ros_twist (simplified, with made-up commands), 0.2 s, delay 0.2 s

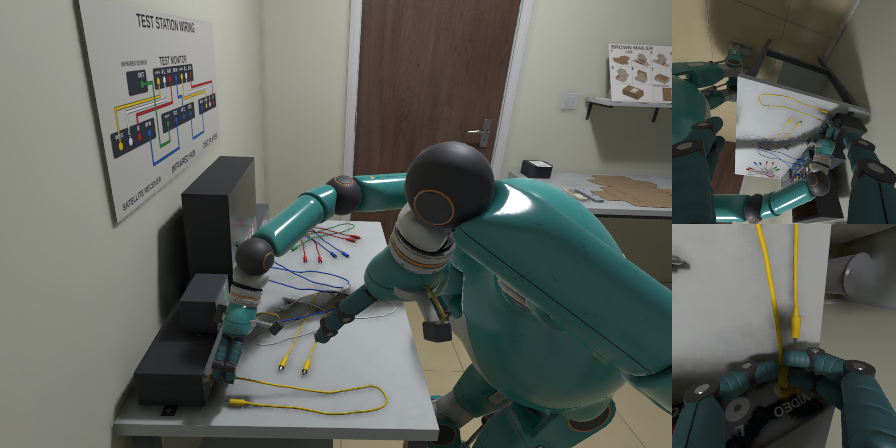R 605 202 33, 19 39 -90, 0 92 40, 4, tips 0 -12 130, 12 7 131, -12 10 132. L 350 386 298, 12 -41 -90, 96 26 1, 126, tips 0 75 145, 12 -74 147, -12 -74 147. Base. Camera 418 820 613, -1 -92 -38, -100 0 4

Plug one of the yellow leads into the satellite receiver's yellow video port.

right_twist: {linear: {x: 0.026, y: 0.001, z: 0.002}, angular: {x: 0.00, y: 0.00, z: 0.00}}
right_gripper: {position: 0.000}
right_thumb: {thumb_x: 0.000, thumb_y: 0.008, thumb_z: -0.008}
right_index: {index_x: 0.000, index_y: -0.008, index_z: -0.005}
right_middle: {middle_x: 0.000, middle_y: -0.012, middle_z: -0.007}
left_twist: {linear: {x: 0.000, y: 0.000, z: 0.000}, angular: {x: 0.00, y: 0.00, z: 0.00}}
left_gripper: {position: 0.126}
left_thumb: {thumb_x: 0.000, thumb_y: 0.000, thumb_z: 0.000}
left_index: {index_x: 0.000, index_y: 0.000, index_z: 0.000}
left_middle: {middle_x: 0.000, middle_y: 0.000, middle_z: 0.000}
cmd_vel: {linear: {x: 0.000, y: 0.000}, angular: {z: 0.00}}
